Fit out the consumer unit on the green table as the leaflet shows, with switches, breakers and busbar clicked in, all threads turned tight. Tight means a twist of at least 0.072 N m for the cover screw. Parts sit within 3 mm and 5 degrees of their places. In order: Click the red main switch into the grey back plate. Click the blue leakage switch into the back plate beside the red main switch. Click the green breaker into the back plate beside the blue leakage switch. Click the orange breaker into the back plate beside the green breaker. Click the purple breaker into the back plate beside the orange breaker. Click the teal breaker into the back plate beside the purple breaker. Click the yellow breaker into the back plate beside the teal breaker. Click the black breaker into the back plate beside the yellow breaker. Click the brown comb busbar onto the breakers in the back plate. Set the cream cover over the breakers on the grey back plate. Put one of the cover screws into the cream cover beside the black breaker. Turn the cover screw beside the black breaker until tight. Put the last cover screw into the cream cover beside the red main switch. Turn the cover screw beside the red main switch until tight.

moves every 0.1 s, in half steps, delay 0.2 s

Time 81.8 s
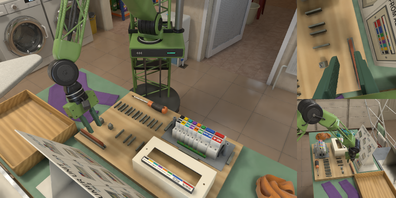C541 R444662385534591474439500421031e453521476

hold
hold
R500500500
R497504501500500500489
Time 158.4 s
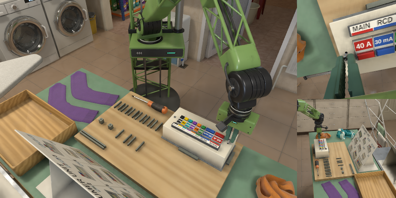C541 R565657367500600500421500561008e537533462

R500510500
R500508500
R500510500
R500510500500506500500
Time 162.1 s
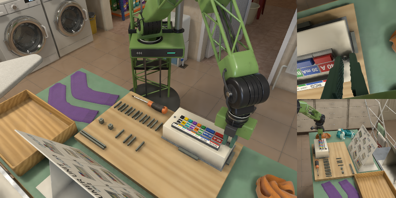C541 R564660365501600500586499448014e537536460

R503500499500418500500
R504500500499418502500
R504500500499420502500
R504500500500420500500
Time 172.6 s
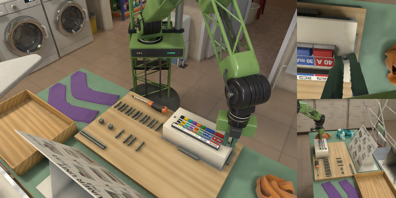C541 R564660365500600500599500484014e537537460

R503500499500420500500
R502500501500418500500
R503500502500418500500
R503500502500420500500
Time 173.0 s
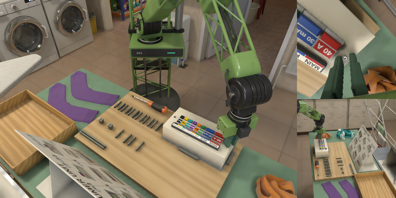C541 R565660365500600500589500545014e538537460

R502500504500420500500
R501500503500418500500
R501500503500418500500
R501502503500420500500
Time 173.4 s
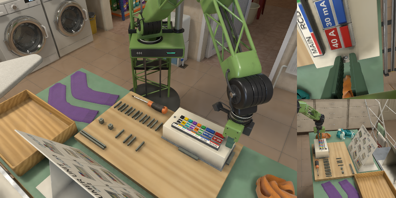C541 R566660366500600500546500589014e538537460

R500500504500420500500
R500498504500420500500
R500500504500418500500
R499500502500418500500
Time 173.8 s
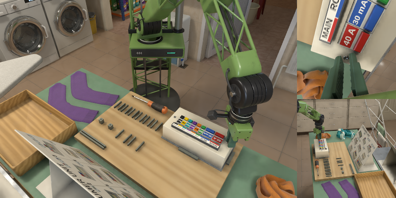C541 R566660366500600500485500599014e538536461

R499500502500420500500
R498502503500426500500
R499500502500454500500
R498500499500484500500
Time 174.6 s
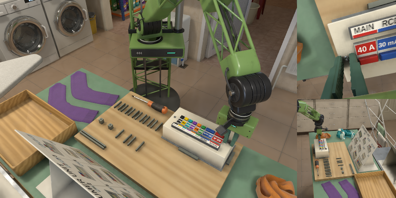C541 R565660367500600500421500561014e538536461

R500502500500536500500
R501500498500566500500
R502500497500580500500
R502500497500582500500
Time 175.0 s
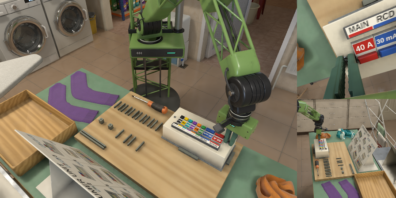C541 R565660367500600500440500580008e538536461

R502500497500580500500
R502500497500580500500
R499500497500582500500
R499500497500582500500
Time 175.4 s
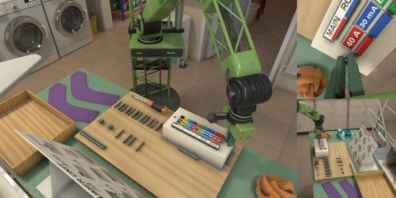C541 R566661366500600500490500600008e538536460

R499500497500580500500
R499500497500580500500
R499500497500582500500
R497500498500582500500
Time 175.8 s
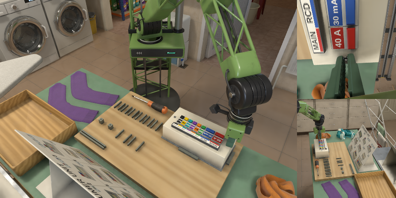C541 R565661365500600500557500582008e538537460

R497500498500580500500
R498500499500580500500
R497500501500582500500
R497500501500582500500
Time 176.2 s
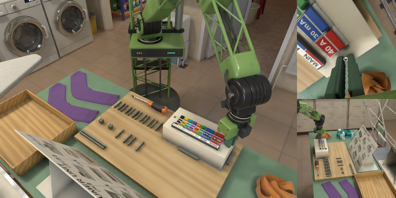C541 R565661365500600500594500533008e537537460

R497500501500582500500
R497500501500582500500
R499498502500580500500
R500498500500574500510
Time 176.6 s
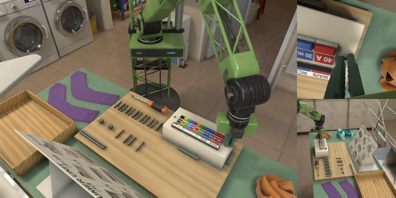C541 R564661365500600500596500471008e537537460

R500498500500546500506
R503498499500516500500
R500500500
R500500500500494500500
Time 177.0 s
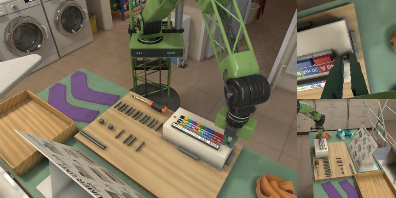C541 R564660365500600500579500439014e537537460

R501500498498464499500
R503500499500434500500
R503500499500422500500
R503500499500420500500
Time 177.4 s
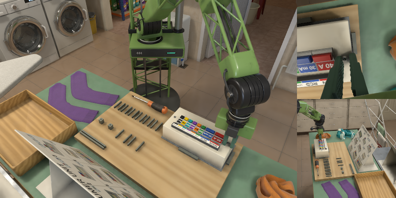C541 R564660365500600500592500461014e537537460

R503500499500418500500
R504500500500418500500
R503500502500420500500
R503500502500420500500
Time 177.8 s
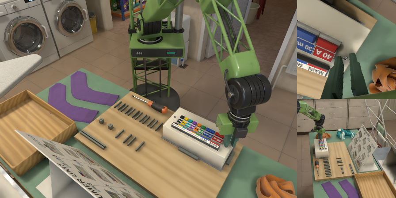C541 R565660365500600500597500523014e538537460

R502500501500418500500
R502500501500418500500
R502500504500420500500
R502500504500420500500
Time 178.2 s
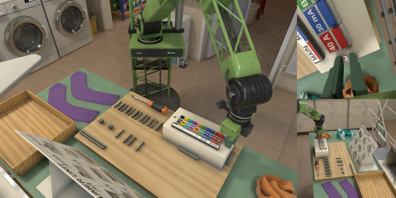C541 R565660365500600500565500576014e538537460

R501500503500418500500
R501500503500418500500
R501500503500420500500
R500500504500420500500
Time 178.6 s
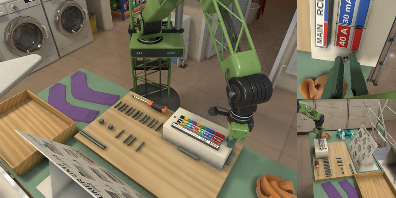C541 R566660366500600500508500600014e538536460

R500500504500418500500
R499500502500418500500
R499500502500420500500
R496500502500426500500
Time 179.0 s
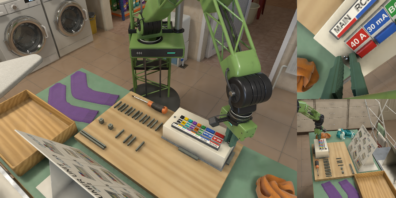C541 R566660367500600501448500585014e538536461

R499500502500454500500
R500500500500484500500
hold
hold
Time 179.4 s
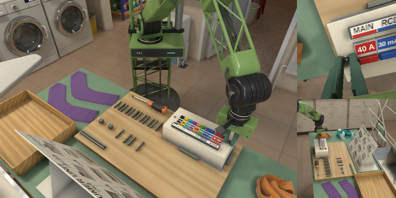C541 R565660367500600501421499561014e538536461

R499502502500500500486
R499502502500506500500
R500502500500536500500
R502500497500566500500
R502500497500580500500
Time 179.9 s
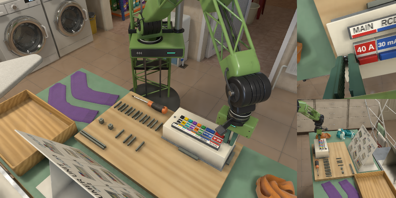C541 R565660367500600501422500562009e538536461

R502500497500582500500
R500500496500580500500
R500500496500580500500
R499500497500582500500
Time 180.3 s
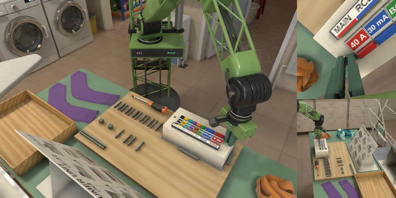C541 R566661367500600501475499597008e538536460

R499500497500582500500
R499500497500580500500
R498500496500580500500
R497500498500582500500
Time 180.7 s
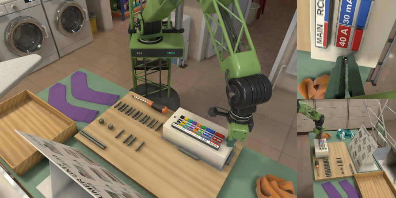C541 R566661366501600500529499596008e538537460

R497500498500582500500
R498500499500580500500
R497500501500580500500
R497500501500582500500
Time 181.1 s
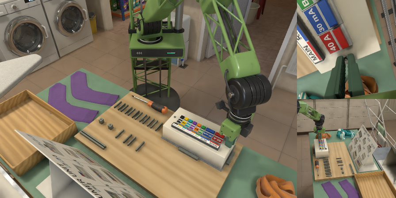C541 R565661365501600500580500560008e538537460

R497500501501582498500
R497500501501582498500
R496500502500582500500
R499498502500582500500
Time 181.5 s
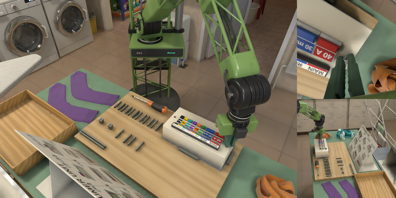C541 R564661365500600500600500494008e537537460

R499498502500576500510
R502498501500546500506
hold
hold
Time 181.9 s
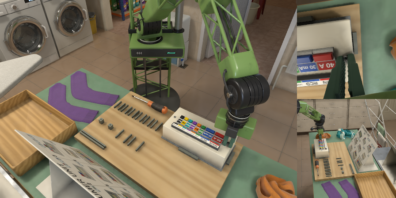C541 R564660365500600500583500444011e537536460

R500500500500494500500
R501500498500466500500
R501500498501434498500
R503500499501420498500
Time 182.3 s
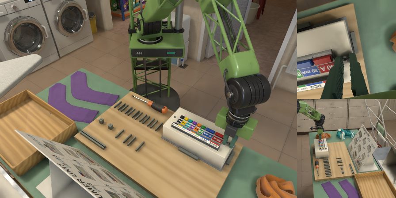C541 R564660365500600500580500440014e537536460

R503500499500418500500
R504500500500420500500
R504500500500420500500
R503500499500418500500
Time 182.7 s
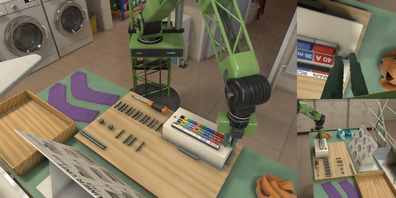C541 R565660365500600500600500500014e537537460

R503500502500418500500
R503500502500420500500
R503500502500420500500
R501502503500418500500
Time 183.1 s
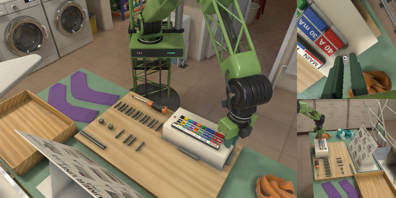C541 R565660365500600500585500552014e538537460

R501500503500418500500
R502500504500420500500
R502500504500420500500
R500500504500418500500
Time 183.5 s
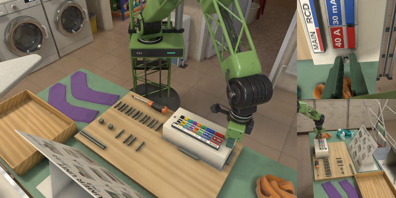C541 R566660366500600500531500595014e538537460

R498500503500418500500
R498500503500420500500
R499500502500420500500
R499500502500418500500
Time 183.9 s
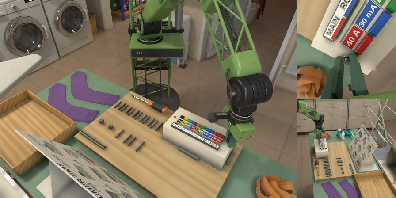C541 R566660367500600500469500595014e538536461

R498500503500424500500
R499500502500454500500
hold
hold
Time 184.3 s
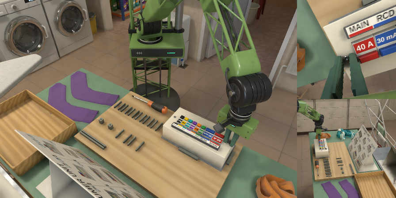C541 R565660367500600500423499563014e538536461

hold
R499502502500500500486
R499502502500506500500
R500502500500534500500
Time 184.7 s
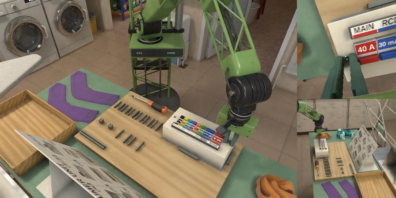C541 R565660367500600500421500561012e538536461

R502500497500566500500
R502500497500580500500
R502500497500582500500
R502500497500580500500
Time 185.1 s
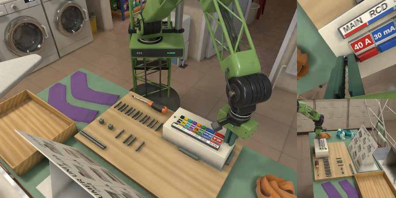C541 R565661367500600501446499584008e538536461

R500500496500580500500
R499500497500582500500
R499500497500582500500
R499500497500580500500
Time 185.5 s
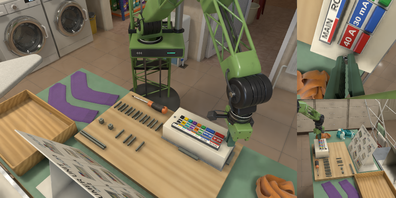C541 R566661366500600500514500599008e538536460

R499500497500580500500
R497500498500582500500
R497500498500582500500
R498500499500582500500
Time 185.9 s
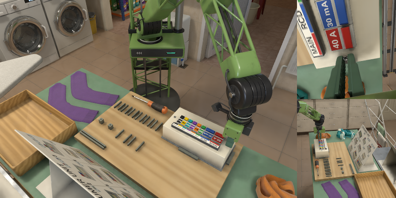C541 R565661365500600500563500577008e538537460

R498500499500582500500
R497500501500580500500
R497500501500580500500
R497500501500582500500
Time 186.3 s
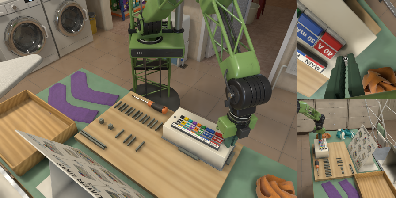C541 R565661365500600500597500525008e538537460

R497500501500582500500
R499498502500580500500
R499498502500574500510
R500498500500546500506
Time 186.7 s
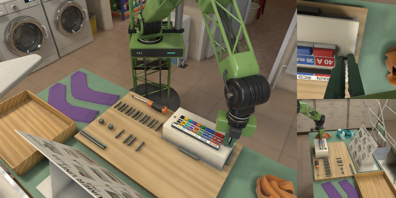C541 R564661365500600500593500463008e537537460

R503498499500516500500
hold
R500500500500494500500
R500500500500466500500
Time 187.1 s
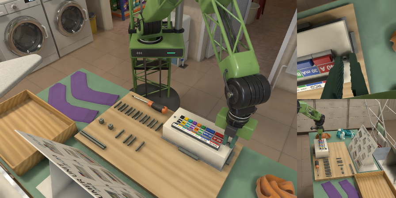C541 R564660365500600500579500439014e537537460

R501500498500434500500
R503500499500420500500
R504500500500418500500
R504500500500420500500
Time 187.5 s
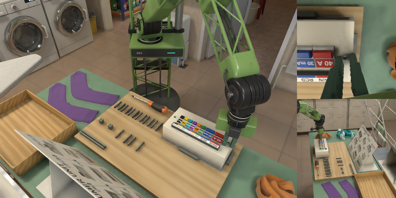C541 R564660365500600500597500476014e537537460

R503500499500420500500
R503500499500418500500
R503500502500418500500
R503500502500420500500
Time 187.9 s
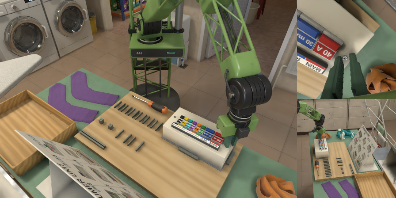C541 R565660365500600500592500538014e538537460

R503500502500420500500
R502500504500418500500
R501500503500418500500
R501500503500420500500
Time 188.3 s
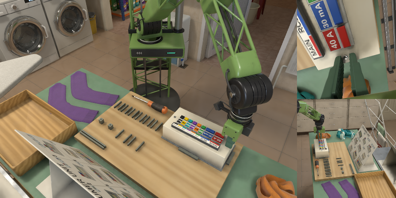C541 R566660365500600500559500581014e538537460

R501502503500420500500
R500500504500418500500
R500500504500418500500
R501500503500420500500
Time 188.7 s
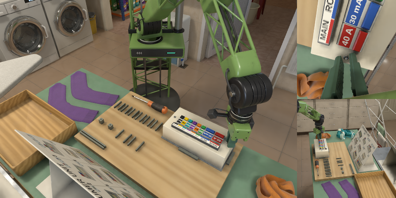C541 R566660366500600500492500600014e538536460

R499500502500420500500
R498500503500420500500
R498500503500424500500
R499500502500454500500
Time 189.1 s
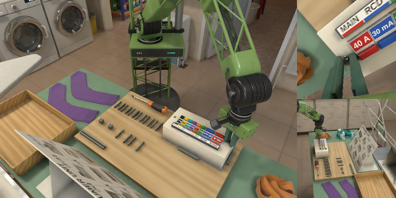C541 R565660367500600500436500576014e538536461

R500500500500484500500
R500500500
hold
R500500500500502500486
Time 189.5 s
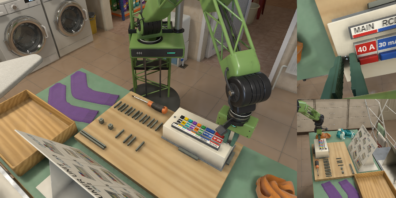C541 R565660367500600500421500561014e538535461

R499502502
R497502501500506500500
R501500498500534500500
R502500497500566500500
R502500497500580500500
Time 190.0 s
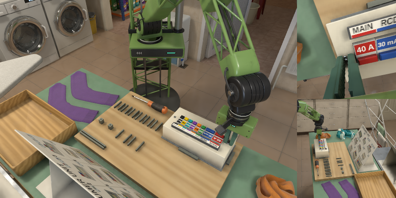C541 R565660367500600500422500563008e538535461

R502500497500582500500
R500500496500580500500
R499500497500580500500
R499500497500582500500
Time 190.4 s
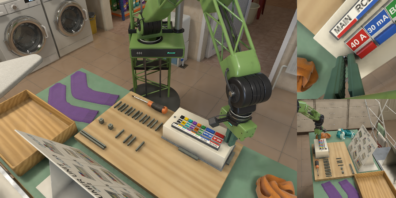C541 R566660367500600500475500597008e538536460

R499500497500582500500
R499500497500580500500
R498500496500580500500
R497500498500582500500
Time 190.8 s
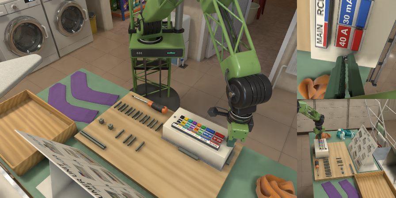C541 R566661366500600500530500596008e538536460

R497500498500582500500
R498500499500580500500
R497500501500580500500
R497500501500582500500
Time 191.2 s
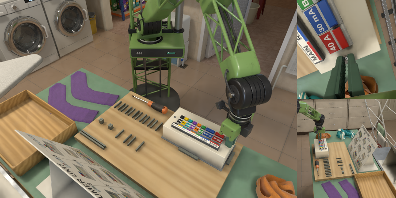C541 R565661365500600500584500554008e538537460

R497500501500582500500
R497500501501580498500
R497500501501580498500
R497498501500582500500
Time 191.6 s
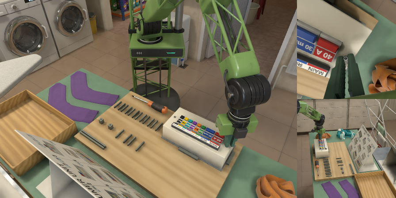C541 R564661365500600500600500502008e537537460

R499498502500576500510
R502498501500546500506
R503498499500516500500
hold
